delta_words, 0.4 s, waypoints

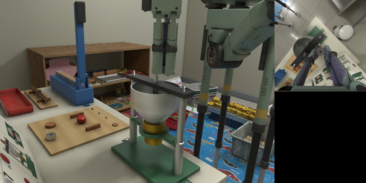R 56 87 445, -1 100 0, -17 -1 -99, 25. Camera 1158, 0 31 95, 100 -1 0

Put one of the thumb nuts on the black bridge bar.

R right 42 down 15 near 7 ccw 3 close 13
